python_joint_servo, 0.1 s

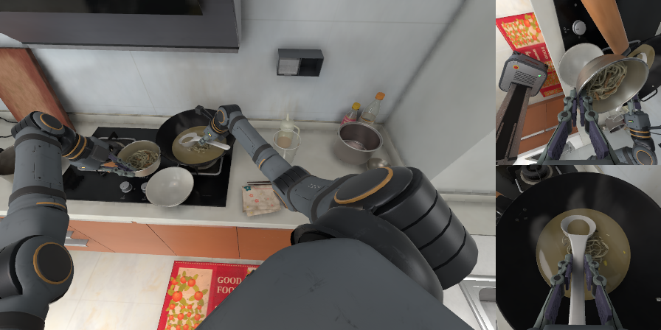R joints 29 20 67 35 -62 152, 688 -333 960, 58 18 -79, 29 -96 0, 20. L joints 65 -16 29 18 -94 -129, 640 -37 1056, -9 -40 -91, 60 -75 28, 2. Torso joints 843. Camera 113 -52 1570, 46 -42 -79, -67 -74 0
right.servo_j([0.503, 0.351, 1.161, 0.605, -1.090, 2.651])
right.gripper.move(0.020)
left.servo_j([1.127, -0.274, 0.513, 0.310, -1.633, -2.251])
left.gripper.move(0.002)
torso.move(0.843)

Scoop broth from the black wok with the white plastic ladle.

right.servo_j([0.535, 0.331, 1.151, 0.539, -1.141, 2.656])
right.gripper.move(0.000)
left.servo_j([1.123, -0.273, 0.520, 0.312, -1.634, -2.252])
left.gripper.move(0.000)
